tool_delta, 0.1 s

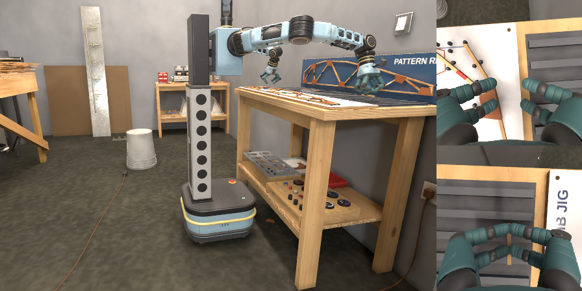R 647 113 1147, 10 94 -33, -96 1 -29, 0, tips 19 -6 109, 19 6 109, -19 6 109, -19 -7 109. L 358 107 1934, -7 92 40, 99 1 16, 33, tips 19 24 110, 19 -24 109, -19 -25 109, -19 25 109. Base. Camera 998, 0 28 96, 100 0 0

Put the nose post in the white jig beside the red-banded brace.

R439513473506500484500t500502499i500497498m500498498r500503498 L508530503490500519501t500500500i500500500r500500500 B500500500
